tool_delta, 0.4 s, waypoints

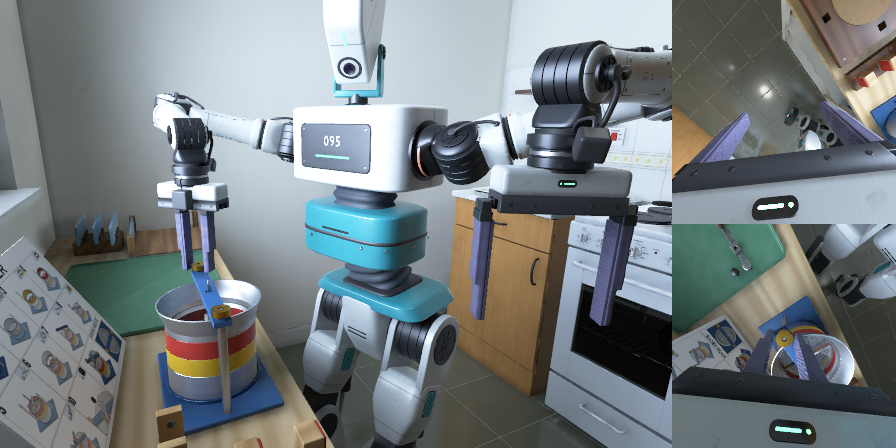R -278 281 783, 0 100 0, 96 0 -27, 38. L 240 210 438, 0 100 0, -100 0 8, 128. Base. Camera 484, 0 24 97, 100 -1 0

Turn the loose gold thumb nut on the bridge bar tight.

R500500500500500500485 B500500500
